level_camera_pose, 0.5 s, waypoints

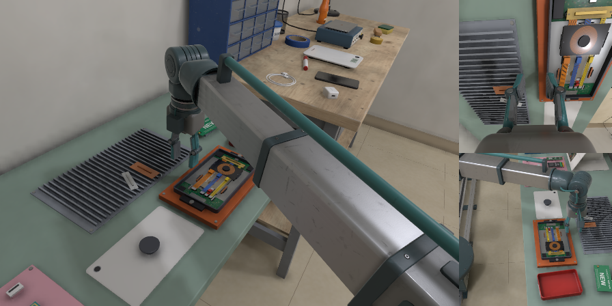R -61 457 602, -1 100 0, 86 0 -52, 40. Camera 509, 6 58 81, 99 -10 0
R485614401499600500586500448040

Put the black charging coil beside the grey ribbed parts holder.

R510618402500600500586500448028
